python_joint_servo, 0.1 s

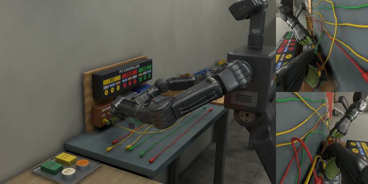R joints 58 15 -70 76 45 -34 -46, 629 50 61, 74 1 -67, -1 100 0, 6, tips 18 32 106, 18 62 108, 6 44 74, -10 41 66, -22 39 60. L joints 56 50 -67 79 102 -31 -100, 630 232 60, 74 0 -68, 0 100 0, 6, tips 18 -32 107, 18 -62 108, 7 -43 74, -10 -40 66, -21 -39 60. Torso joints 468. Base. Camera -276 1438 653, 50 -82 -28, -85 -52 0
right.servo_j([1.015, 0.270, -1.226, 1.321, 0.784, -0.602, -0.804])
right.gripper.move(0.006)
right.move_thumb(0.018, 0.032, 0.106)
right.move_index(0.018, 0.062, 0.108)
right.move_middle(0.006, 0.044, 0.074)
right.move_ring(-0.010, 0.041, 0.066)
right.move_little(-0.022, 0.039, 0.060)
left.servo_j([0.982, 0.866, -1.171, 1.385, 1.784, -0.533, -1.750])
left.gripper.move(0.006)
left.move_thumb(0.018, -0.032, 0.107)
left.move_index(0.018, -0.062, 0.108)
left.move_middle(0.007, -0.043, 0.074)
left.move_ring(-0.010, -0.040, 0.066)
left.move_little(-0.021, -0.039, 0.060)
torso.move(0.468)
base.move(0.000, 0.000, 0.000)

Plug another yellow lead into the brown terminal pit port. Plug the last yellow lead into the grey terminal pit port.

right.servo_j([1.016, 0.269, -1.229, 1.309, 0.793, -0.592, -0.814])
right.gripper.move(0.000)
right.move_thumb(0.018, 0.037, 0.106)
right.move_index(0.018, 0.057, 0.108)
right.move_middle(0.006, 0.043, 0.073)
right.move_ring(-0.010, 0.041, 0.065)
left.servo_j([0.978, 0.859, -1.164, 1.369, 1.794, -0.538, -1.768])
left.gripper.move(0.000)
left.move_thumb(0.017, -0.037, 0.107)
left.move_index(0.018, -0.058, 0.108)
left.move_ring(-0.010, -0.040, 0.065)
